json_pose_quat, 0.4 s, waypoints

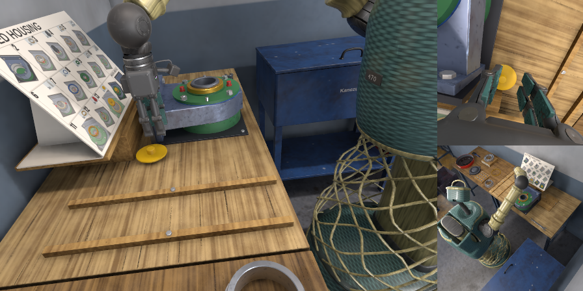R 779 -8 957, -1 0 -100, 9 100 0, 42. Base. Camera 686 601 1266, -8 -83 -55, -98 16 -9
{"arm": {"position": [0.779, -0.008, 0.957], "rotation": [0.003, -0.043, -0.999, 0.002], "gripper": 0.042}, "base": [0.000, 0.000, 0.000]}

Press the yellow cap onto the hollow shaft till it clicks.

{"arm": {"position": [0.809, -0.017, 0.923], "rotation": [-0.003, -0.043, -0.999, 0.001]}}
